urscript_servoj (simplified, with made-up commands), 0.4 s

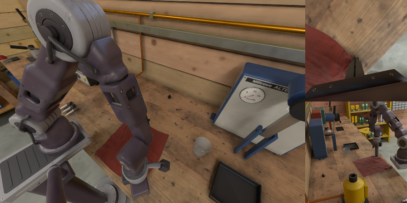R joints 56 42 -8 123 19 17 -49, 218 -304 13, 0 0 -100, -53 -85 0, 2. Camera 172 -406 531, 55 48 -69, 66 -75 0
servoj([0.9838, 0.7249, -0.1449, 2.1443, 0.3299, 0.2953, -0.8534])
rq_move(251)

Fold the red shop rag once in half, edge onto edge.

servoj([0.9656, 0.7200, -0.1554, 2.1389, 0.3307, 0.3131, -0.8349])
rq_move(248)
